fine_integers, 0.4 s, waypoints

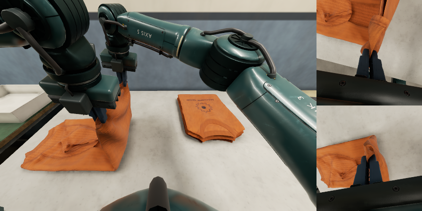R 517 145 1057, 19 14 -97, 0 -99 -14, 4. L 311 148 1060, 21 15 -97, 0 -99 -15, 4. Base. Head 0 38. Camera 116 0 1252, 79 0 -61, 0 -100 0
51728,14451,105722,-29848,166,-2922,403,31113,14848,106015,-29764,165,-3115,397,0,0,0,-18,6618

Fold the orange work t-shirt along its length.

51987,13064,105730,-29844,158,-2930,0,31386,13763,106017,-29825,159,-2939,0,-6,580,88,-22,6611
